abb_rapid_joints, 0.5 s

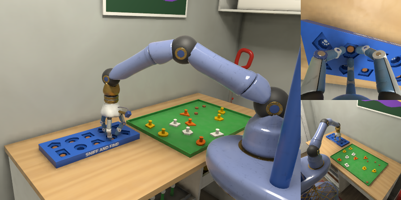R joints -32 57 -11 65 10 58 -53, 595 262 43, 1 -1 -100, 29 96 -1, 29, tips 0 -23 146, 20 11 146, -19 11 146. Torso joints 470. Base. Camera -253 854 553, 68 -66 -32, -68 -73 5
MoveAbsJ [-32.2,57.5,-11.0,65.3,10.2,58.0,-52.6], vmax, fine, tool0;
g_MoveTo 29.0;
Set_thumb [0.0,-23.0,146.1];
Set_index [19.7,11.0,146.4];
Set_middle [-19.1,10.6,146.1];
Set_torso [470.0];
Set_base [0.0,0.0,0.0];

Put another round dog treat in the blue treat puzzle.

MoveAbsJ [-29.5,51.4,-12.7,72.6,11.8,56.8,-58.4], vmax, fine, tool0;
g_MoveTo 35.4;
Set_thumb [0.0,-26.0,146.1];
Set_index [22.5,12.9,146.4];
Set_middle [-22.1,12.6,146.1];
Set_base [0.0,-0.2,0.0];
